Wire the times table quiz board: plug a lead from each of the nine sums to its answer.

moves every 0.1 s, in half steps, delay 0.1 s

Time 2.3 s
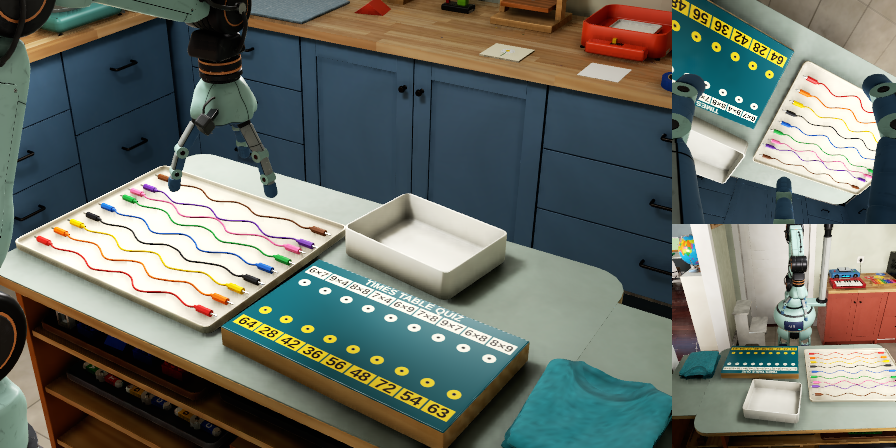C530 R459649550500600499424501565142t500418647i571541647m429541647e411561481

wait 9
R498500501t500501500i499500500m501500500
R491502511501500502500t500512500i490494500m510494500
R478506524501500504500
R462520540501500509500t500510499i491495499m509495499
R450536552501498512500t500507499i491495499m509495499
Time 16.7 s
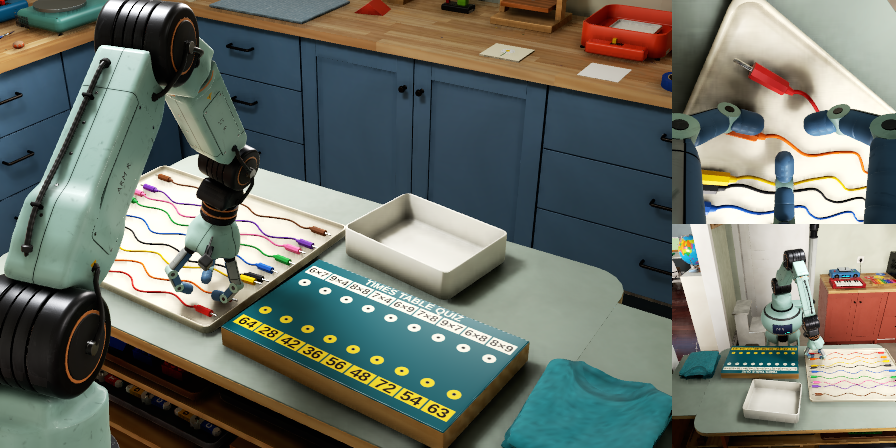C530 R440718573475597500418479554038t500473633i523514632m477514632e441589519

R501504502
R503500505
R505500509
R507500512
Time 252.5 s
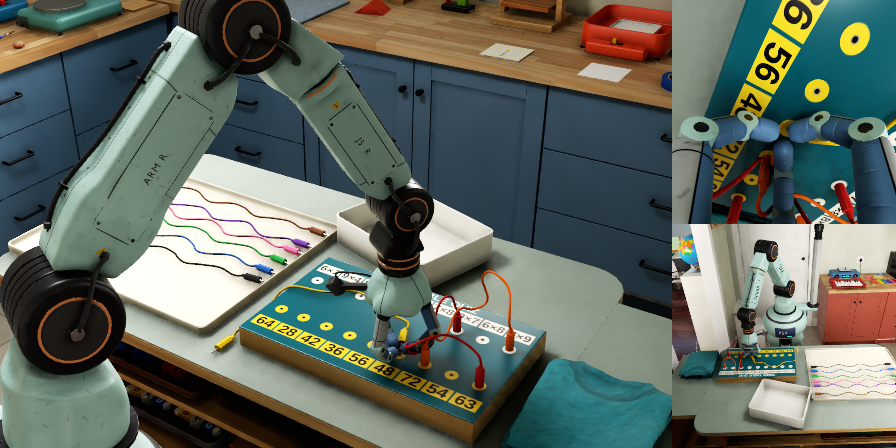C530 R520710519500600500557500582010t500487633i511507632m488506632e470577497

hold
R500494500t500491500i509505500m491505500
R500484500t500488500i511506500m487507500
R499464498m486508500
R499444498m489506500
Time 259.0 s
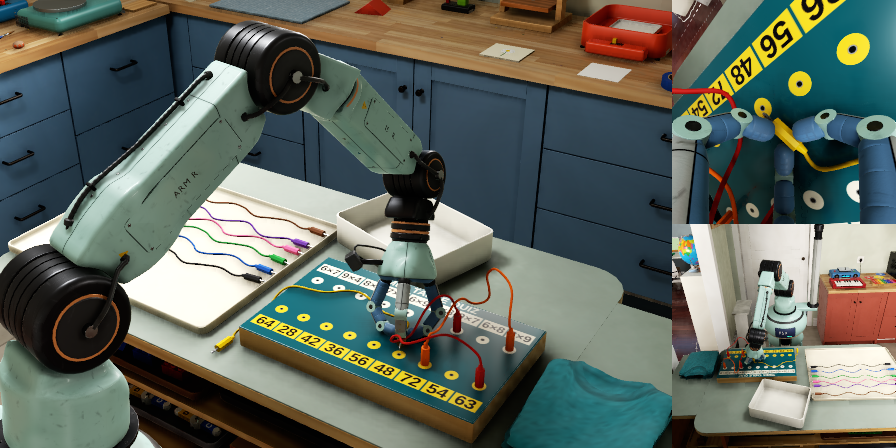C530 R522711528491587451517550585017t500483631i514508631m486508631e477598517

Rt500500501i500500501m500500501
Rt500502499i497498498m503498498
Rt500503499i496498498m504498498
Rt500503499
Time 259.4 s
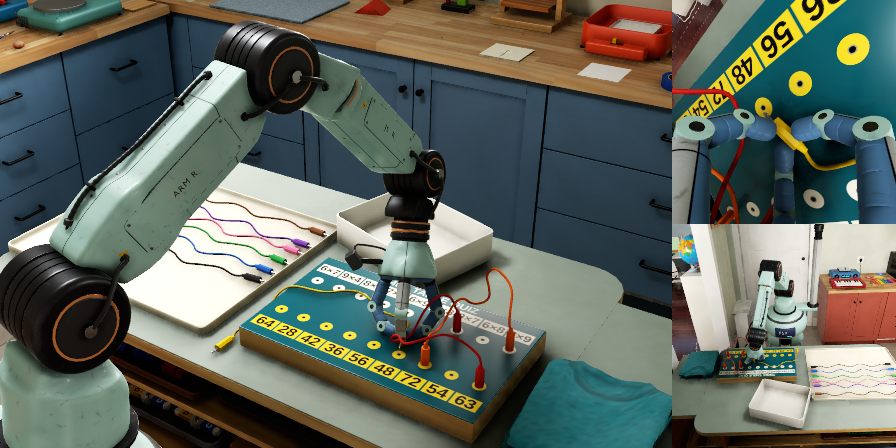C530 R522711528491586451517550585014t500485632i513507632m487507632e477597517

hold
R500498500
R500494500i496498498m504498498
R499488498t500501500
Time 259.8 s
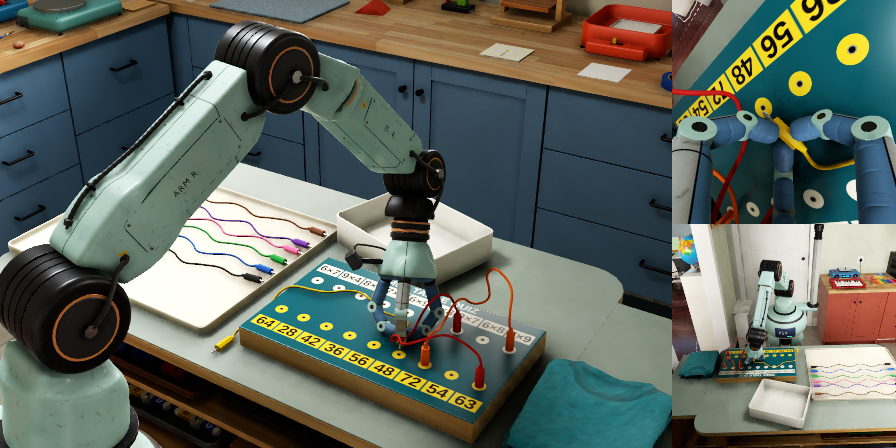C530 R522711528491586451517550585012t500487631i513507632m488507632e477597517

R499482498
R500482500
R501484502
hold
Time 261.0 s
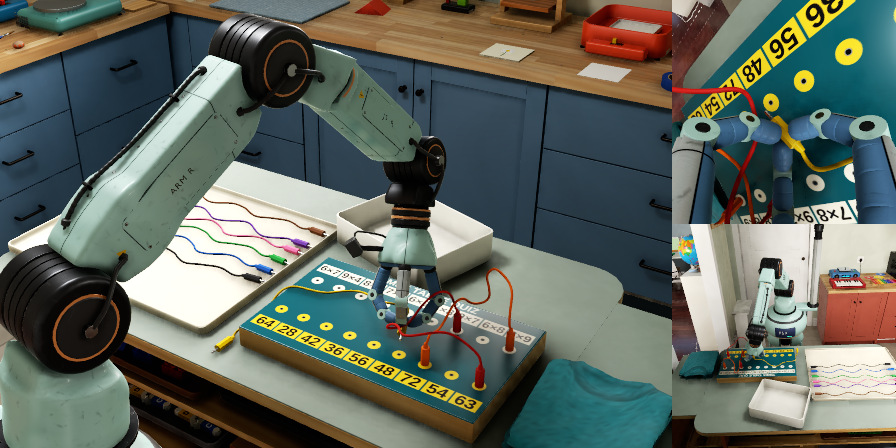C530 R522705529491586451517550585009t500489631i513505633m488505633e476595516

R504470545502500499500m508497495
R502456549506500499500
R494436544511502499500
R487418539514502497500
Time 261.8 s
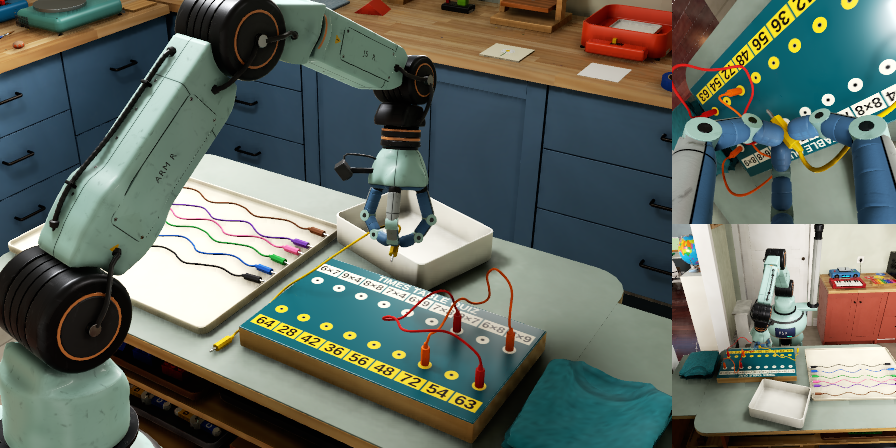C530 R519678547493593464520536591008t500491630i513505633m487504633e466584513

R485388527523512492500
R499396528524520489500m509499495
R518408529524530485500
R538420527523538483500
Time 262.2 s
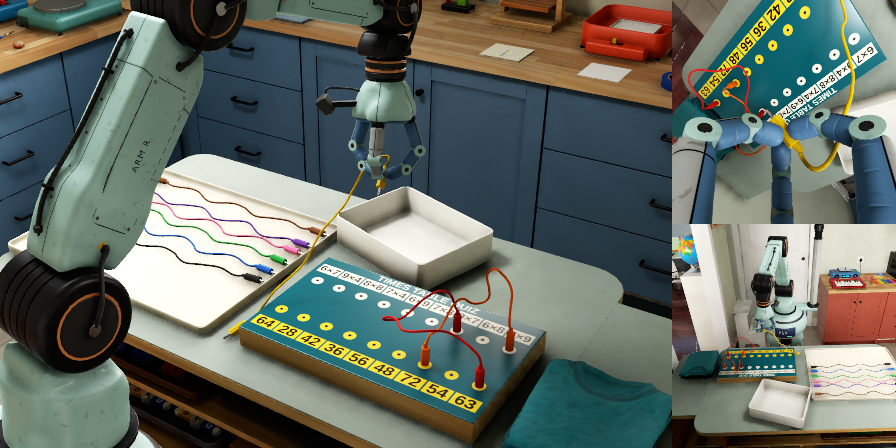C530 R516652554497599483531517594008t500491630i513505633m487504633e456572504

R555424529524548482500
R563434527527554483500
R563444523526556486500m508498495
R558454514524560489500
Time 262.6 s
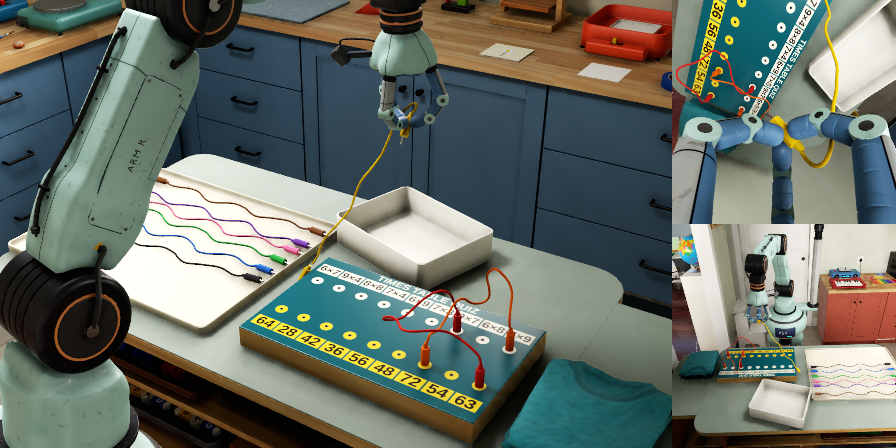C530 R527636561508600501562495578008t500491630i513505633m488505633e457571501

R549476503521564497500
R543496490518568504500
R534514479514572508500
R528526471509576513500
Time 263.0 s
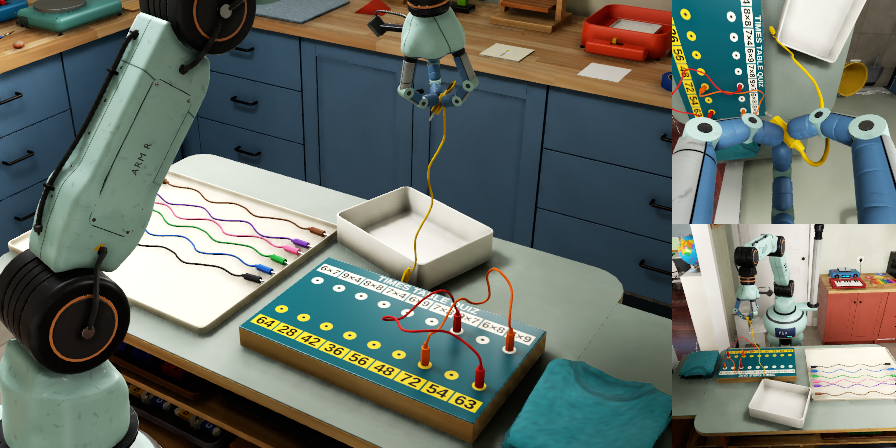C530 R538630562514598511591483538008t500491630i513505633m488505633e461573500

R526534468509578516500
R526534468507576517500
R525534466505578518500i491499495
R525534466504578516500
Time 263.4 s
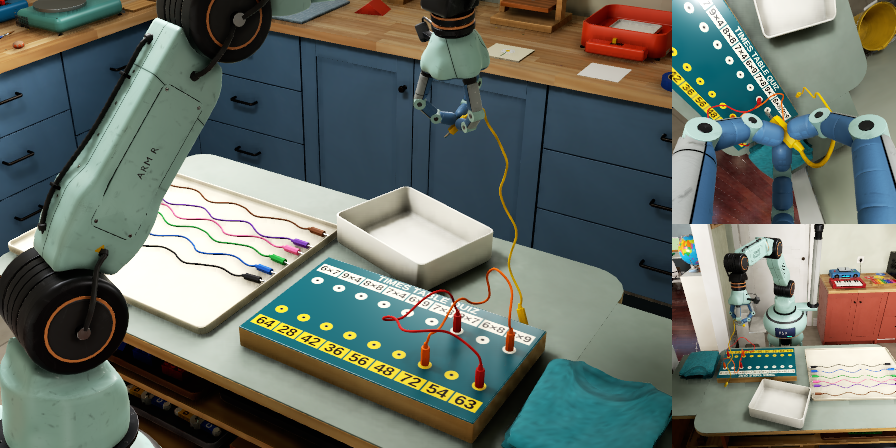C530 R544636555509599510598493481008t500491630i513505633m488505633e465575499

R526534468501576515500
R526534468501578515500
R526538468499576514500i491498495
R525542470492570511500
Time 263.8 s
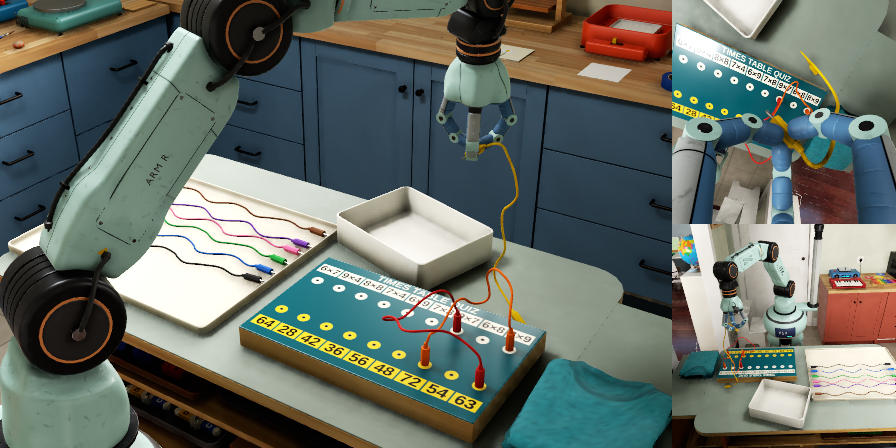C530 R549644548503600509570505429008t500491630i513505633m488505633e471579498

R522552477482558505500
R520566482471546502500
R517580489460534497500
R517592493451522493500
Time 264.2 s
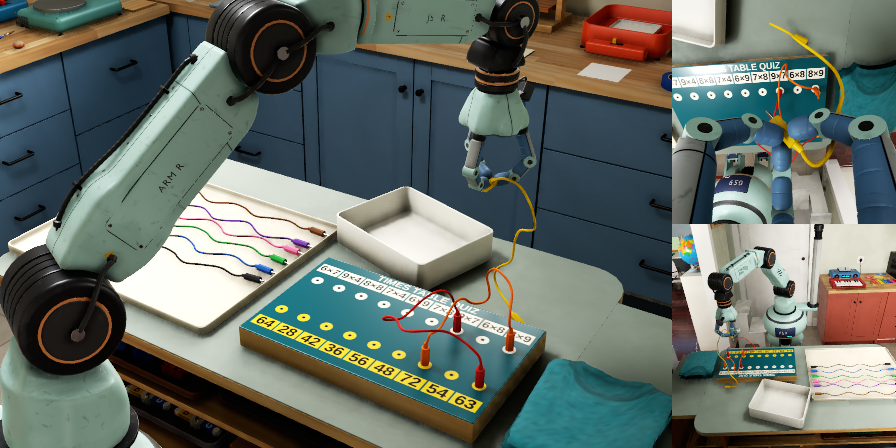C530 R554655542499600496532497405008t500491630i513505633m488505633e478586501

R516598496447514490500
R514600497446512489500t500501500
R512598493446510489500
R510594492453508489500m509498495
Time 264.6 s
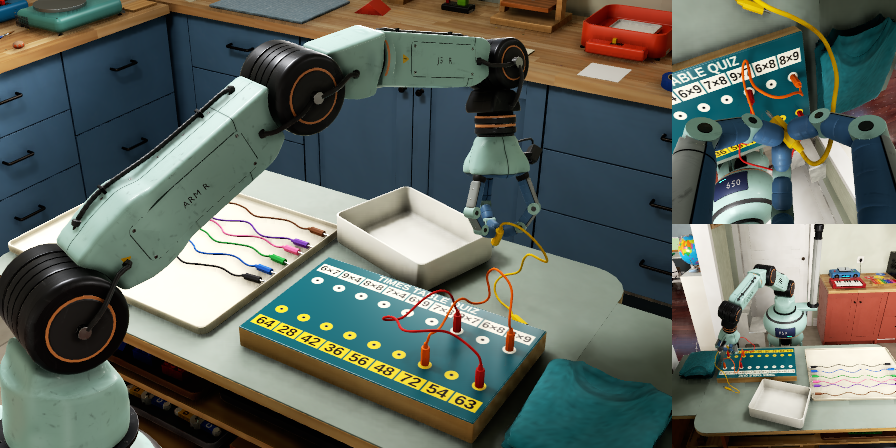C530 R557676539503591458517459411008t500491630i513505633m488505633e486606514

R502588487463506491500i491497495
R494578481473504492500
R486560474484502495500m509497495
R479544470493502499500
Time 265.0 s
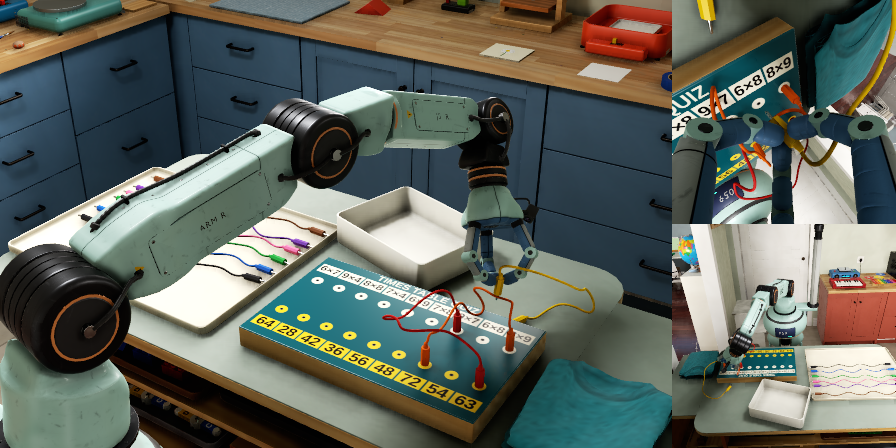C530 R558695535505575434509434426008t500491630i513505633m488505633e489627522

R478528469
R480516472i492498495
R485508481m508498495
R492504489
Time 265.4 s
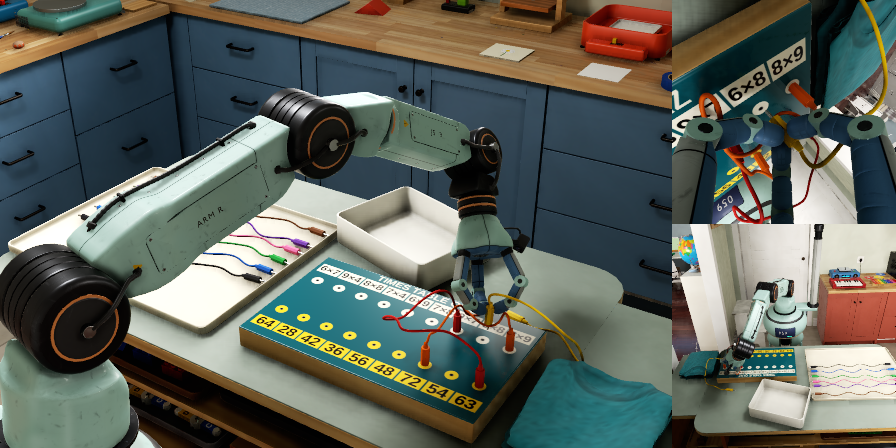C530 R554702529505573431508431428007t500491630i513504633m488504633e488621521

R496502493t500500501i492498496
hold
hold
Ri493499496m507499496
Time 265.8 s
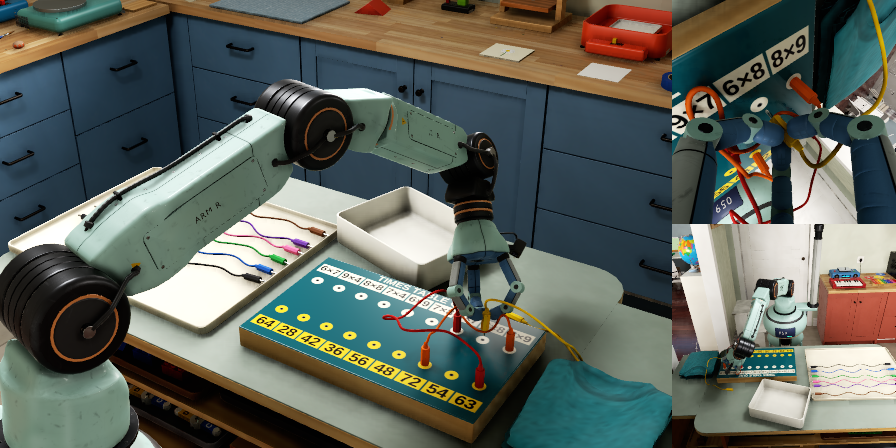C530 R553702527505573432508431428008t500491630i513504634m488504633e487619521

hold
Rt500500501i494499497m506499497
R499502503501500497500t500499501i494500497
R500506504
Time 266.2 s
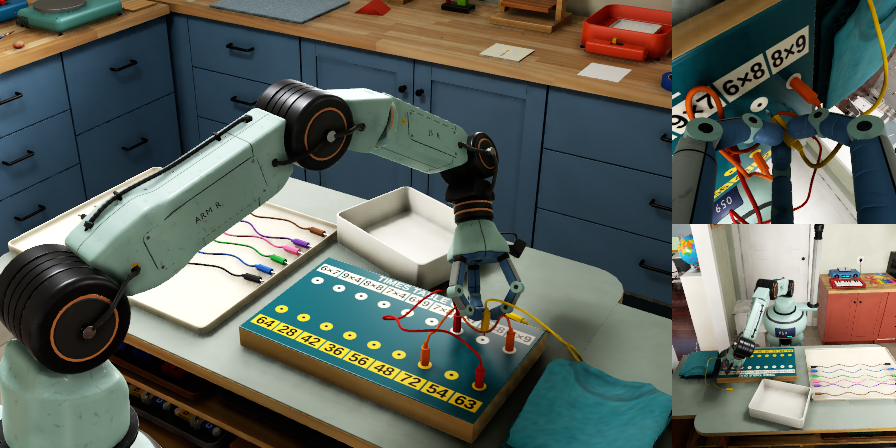C530 R553702527505573432508432428008t500491631i513504634m488504634e487619521

R498506505501500497500t500499501i495500498m505500498
R499506503501500497500i496500498
R500506500
Rm504500498
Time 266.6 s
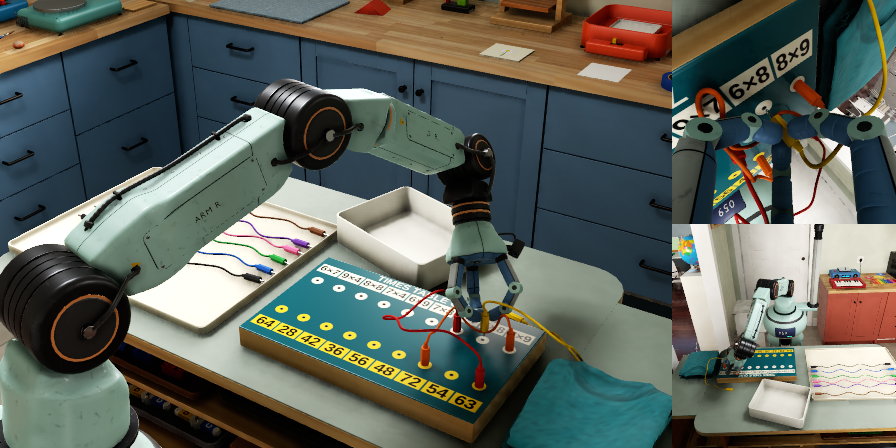C530 R552704528507573432506432427008t500490632i512505634m488505634e487619521

R499504498
R497504499
R500506500
R500506500
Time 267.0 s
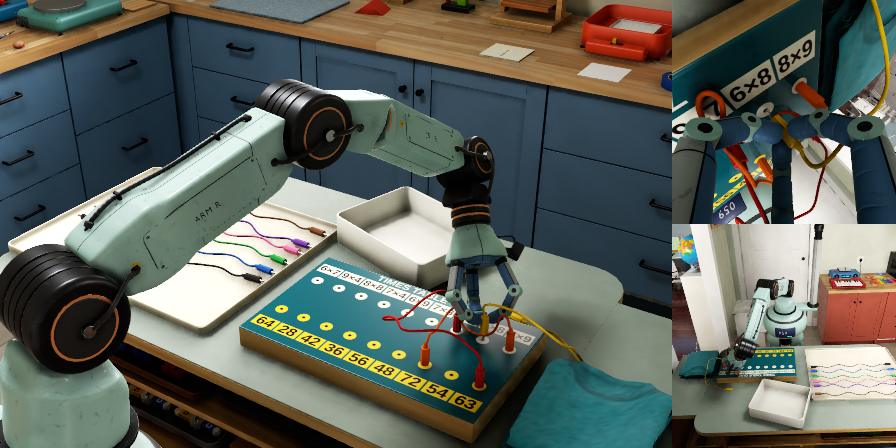C530 R552705528507573432506432427009t500490632i512505634m488505634e487619521

R500504500t500499500
R501502502t500499501i497501499m503501499
R500504500t500498501i497501498m503501498
Ri496501498m504501498
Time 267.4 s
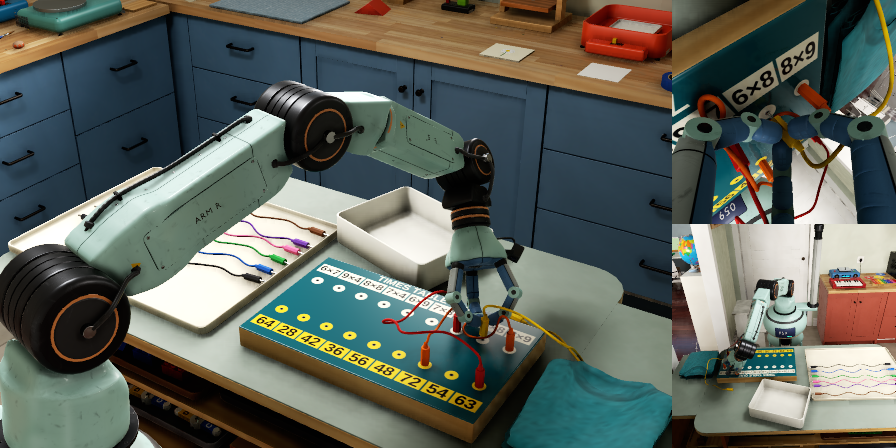C530 R552706528507573432506432427009t500489632i512505634m488505634e487619521

Rt500499501
Ri495499498m505499498
Rt500501499i496499497m504499497
Rt500503498i493497496m507497496
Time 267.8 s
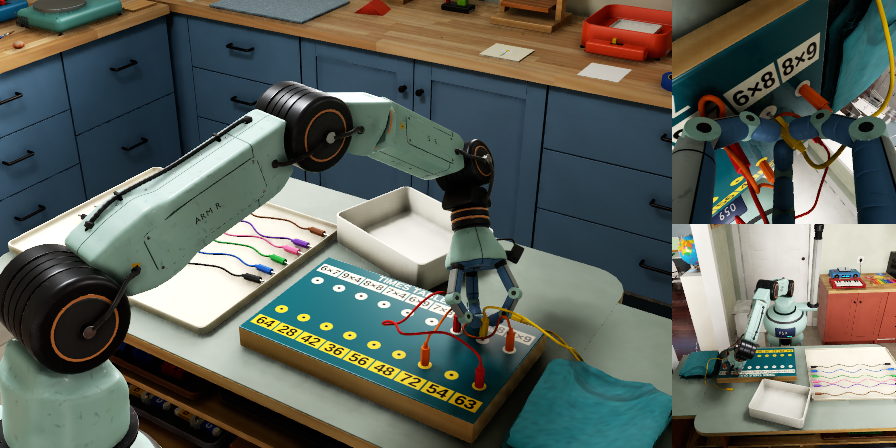C530 R552706528507573432506432427011t500488633i512507634m488507634e487619521

Rt500505497i491496494m509496494
Rm509496494
hold
hold
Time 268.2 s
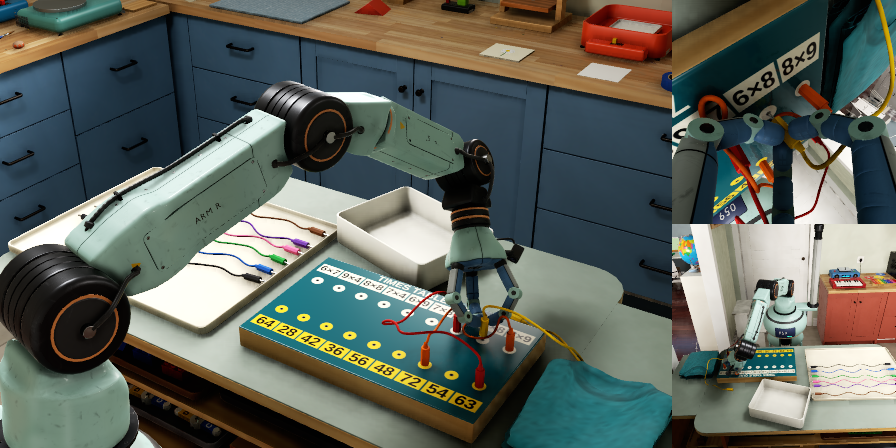C530 R552706528507573432506432427008t500492631i512506633m488506634e487619521

R500502500t500502499i490496494m510496494
Rt500503499i490495493m511495493
R500504500
Ri489495493
R500504500
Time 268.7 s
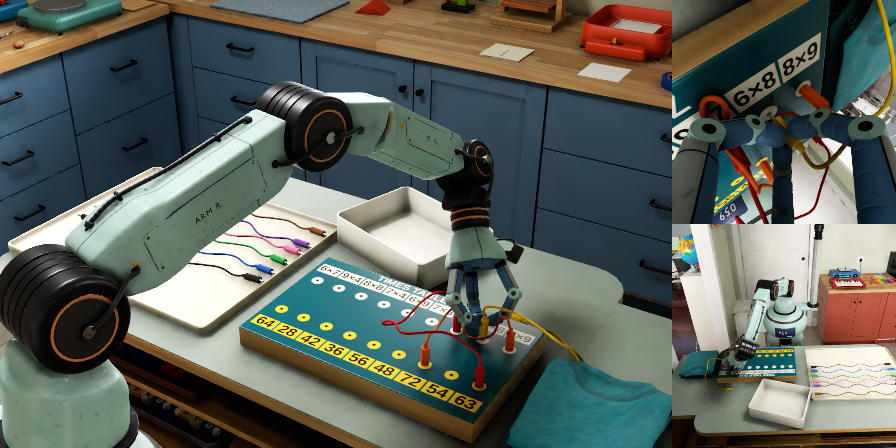C530 R552706528507573432506432427006t500494629i513505633m488505634e487619521

hold
Rt500500501i490497494m510497494
Rt500499502i491498495m509497495
Ri492498495m508498495
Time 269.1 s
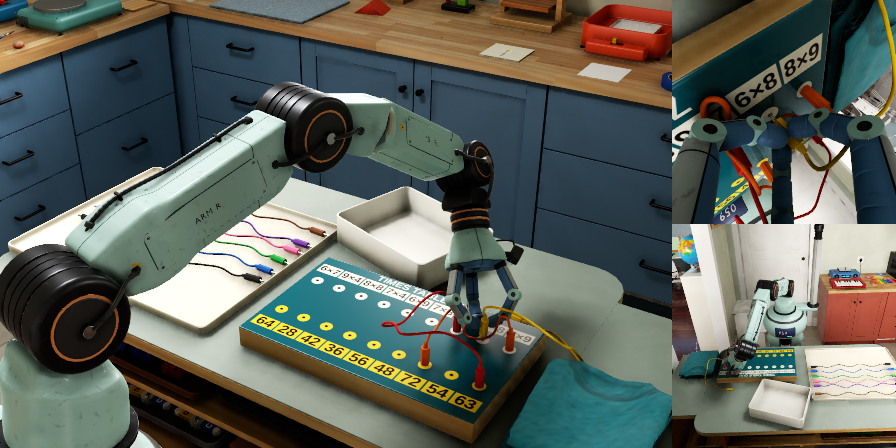C530 R552706528507573432506432427006t500494629i513505634m487505634e487620521

Rt500499501
R500500500506498503500t500498501i493499496m507499496
R499500498517494507500t500496502i496500498m504500498
R501500497528490510500t500495502i498501498m502501498
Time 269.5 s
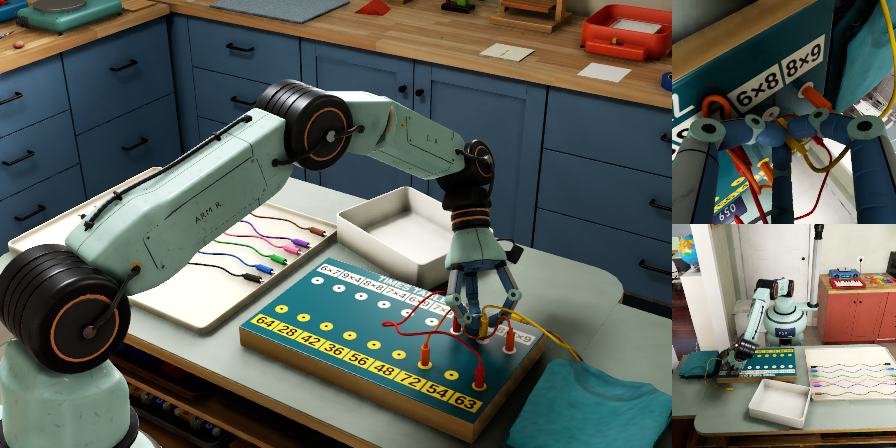C530 R552707528507576435509435425007t500492630i513505634m488505634e487619521

R499498498535486513500
R499498498539484513500t500498501i497501498m503501498
R499498498541482512500
R499498498542482511500i496500498m504500498
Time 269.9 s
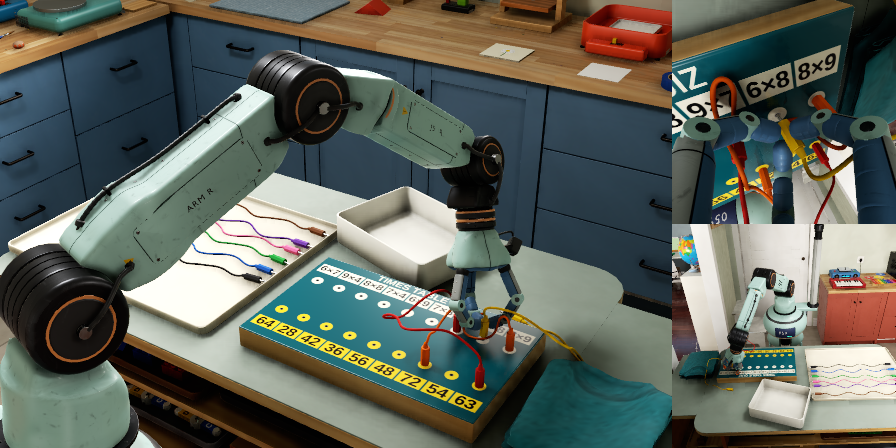C530 R552707528505591458523458412011t500488632i513507634m487506633e486606514

R499498498542482511500i495499498
R500500496542482509500m505500498
R501502497538484507500i494498497
R501500497528486505500m506500498
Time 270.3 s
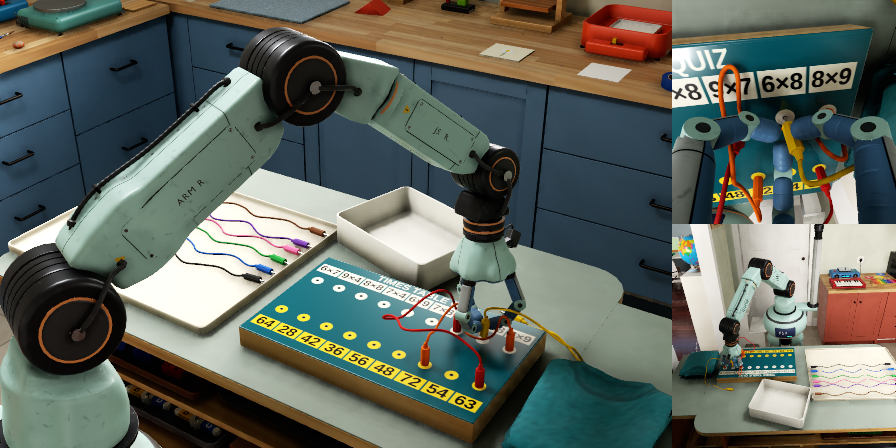C530 R552707528501599488537488408012t500488633i513508634m487506633e485596505

R499500498517490502500i493497497
R500502500510496501500i493497496m507500497
Ri492497496
hold
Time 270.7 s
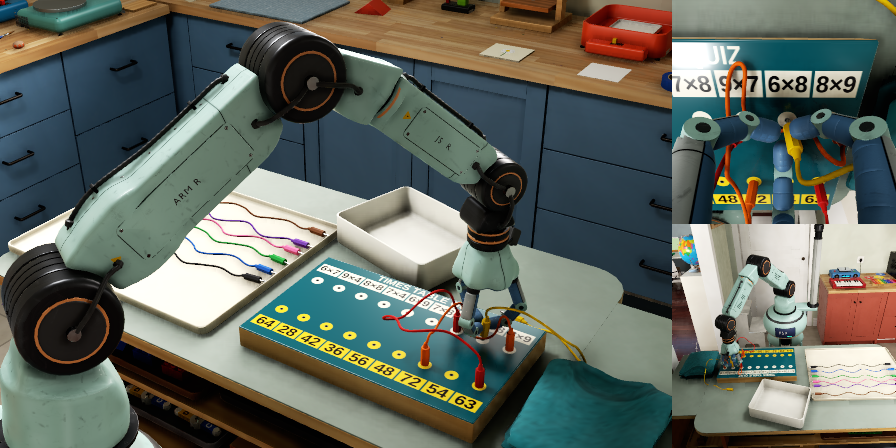C530 R552707528500600500543500410011t500488633i513506634m487507634e485593500

Ri491498495m508499496
hold
R498502501i490498495m509499496
R497502504m509499495
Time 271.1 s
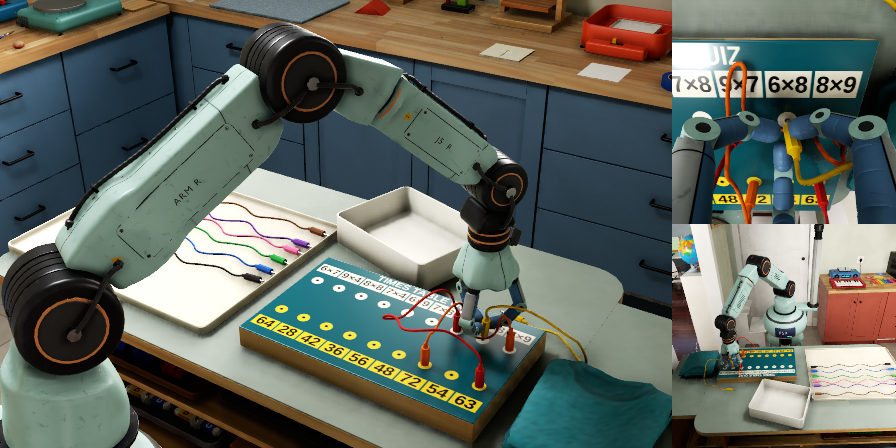C530 R552707528500600500543500410011t500488633i513506634m487507634e486593500

R497504504m510498495
R497504504i489499494
R497506504m511497494
hold
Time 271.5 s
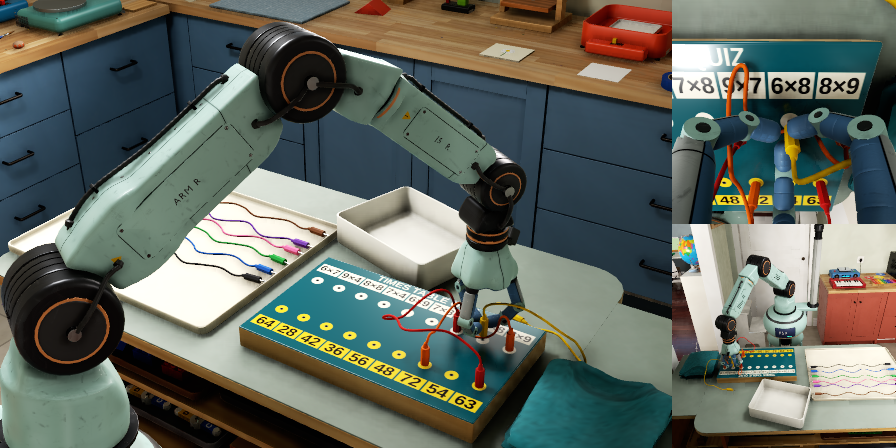C530 R551707529500600500543500410011t500488633i513504633m487507634e485593501

R498506501i488501494
Rm512497493
Rm512496493
Ri487502494
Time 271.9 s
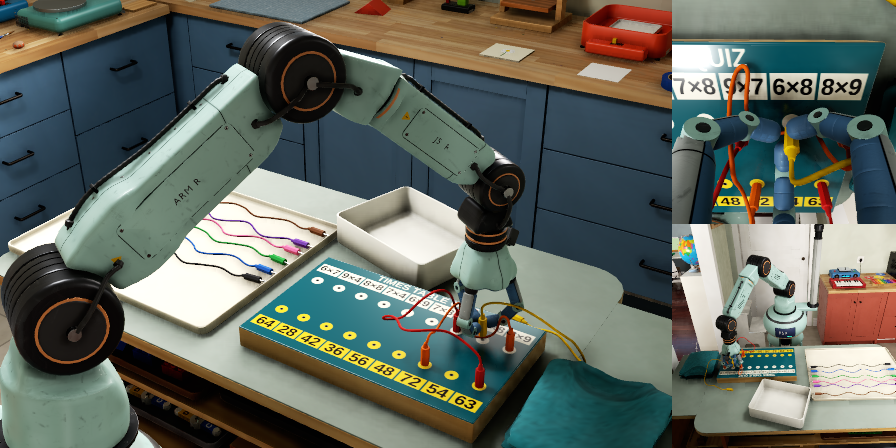C530 R551707529500600500543500410011t500488633i513504633m487508634e485593501

Rm513496492
Ri486503494
R502504499i486503493m513495491
Ri486504493m514495491
R503504496i485504493
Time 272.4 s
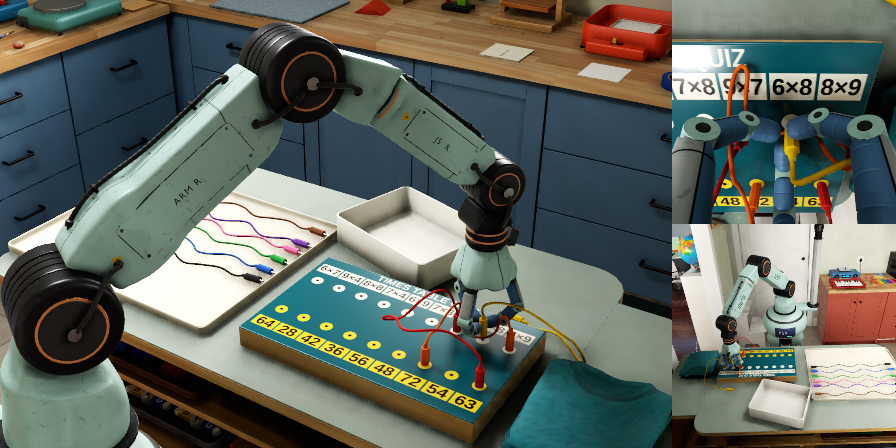C530 R551707529500600500543500410011t500488633i513504633m487507634e485594501

R503504496m515494490
R502506499
Ri484505493
Rm516495490
